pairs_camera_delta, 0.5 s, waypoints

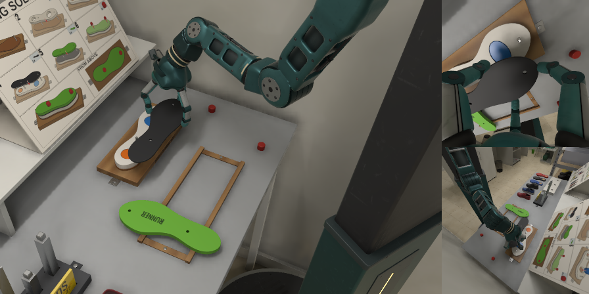R -132 -103 1274, -8 71 70, 99 -3 14, 97, tips 0 -58 153, 44 25 152, -53 31 153. Base. Camera 934, 8 -70 -71

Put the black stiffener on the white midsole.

position x=-36 y=-11 z=+34 rotation rx=-0.5 ry=+1.1 rz=+1.5 grip=-15 thumb thumb_x=+0 thumb_y=+13 thumb_z=-1 index index_x=-10 index_y=-11 index_z=-2 middle middle_x=+12 middle_y=-14 middle_z=+0 | base forward=+0 left=+0 turn_left=+0.0
